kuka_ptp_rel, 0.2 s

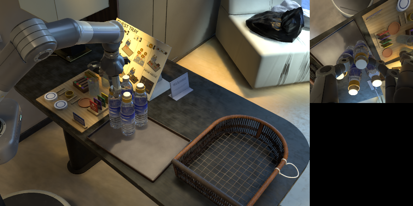R joints 23 40 63 103 -59 73 -65, 545 218 990, -1 2 -100, -15 99 2, 42, tips 0 -34 176, 30 111 168, 0 31 178, -30 111 168. Torso joints 750. Base. Camera 486 -960 1934, 15 74 -66, 98 -18 2

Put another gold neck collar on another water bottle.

PTP_REL {A1 0.02, A2 -0.14, A3 0.08, A4 -0.16, A5 0.11, A6 0.26, A7 -0.23}
GRIP(50.2)
SET_thumb({thumb_x 0.0, thumb_y -1.7, thumb_z 0.0})
SET_index({index_x 0.0, index_y 7.2, index_z -5.1})
SET_middle({middle_x 0.0, middle_y 3.4, middle_z 0.0})
SET_ring({ring_x 0.0, ring_y 7.3, ring_z -5.2})
